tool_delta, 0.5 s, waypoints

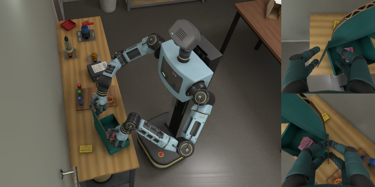R -202 1300 767, -24 88 -40, -85 0 52, 0, tips 19 -6 131, 19 7 131, -19 7 132, -19 -6 131. L -87 1295 579, -45 89 -10, -22 0 97, 39, tips 19 28 131, 19 -28 131, -19 -34 130, -19 27 131. Base. Camera 1470, 4 82 57, 100 -5 0

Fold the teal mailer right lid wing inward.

R500504500506500489500t500519489i500471480m500467479r500529482 L500468458476513530501t500500500i500499500m500505501r500500500
